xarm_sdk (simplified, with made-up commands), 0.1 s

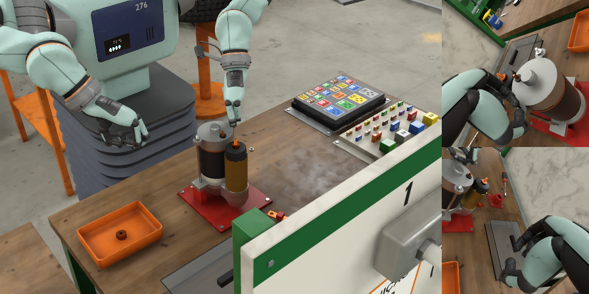R 447 -219 252, 1 0 -100, 76 65 1, 6, tips 14 26 91, 15 53 92, 5 36 62. L 421 44 180, 0 0 -100, -81 58 0, 1, tips 15 -29 90, 15 -47 92, 5 -37 54. Base. Camera 1133 -520 795, -64 48 -60, 62 79 -3
right.set_servo_cartesian([446.7, -218.7, 252.0, 179.6, 0.1, 130.4])
right.set_gripper_position(62)
right.move_thumb(14.5, 26.1, 90.6)
right.move_index(14.7, 52.7, 91.8)
right.move_middle(5.1, 36.4, 62.2)
left.set_servo_cartesian([421.4, 43.9, 180.4, 179.7, 0.0, -125.5])
left.set_gripper_position(7)
left.move_thumb(14.6, -28.8, 90.5)
left.move_index(15.3, -47.2, 91.9)
left.move_middle(5.2, -37.0, 54.0)
base.move(0.0, 0.0, 0.0)

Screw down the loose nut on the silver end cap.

right.set_servo_cartesian([446.4, -219.0, 252.0, 179.7, 0.2, 130.4])
right.set_gripper_position(61)
right.move_thumb(14.4, 26.1, 90.6)
right.move_index(14.5, 52.5, 91.7)
right.move_middle(5.1, 36.6, 62.4)
left.set_servo_cartesian([419.9, 43.8, 178.2, 179.7, 0.0, -146.0])
left.set_gripper_position(0)
left.move_thumb(15.8, -36.7, 87.1)
left.move_index(16.6, -39.2, 87.8)
left.move_middle(5.2, -37.8, 52.9)
base.move(0.0, 0.1, 0.0)
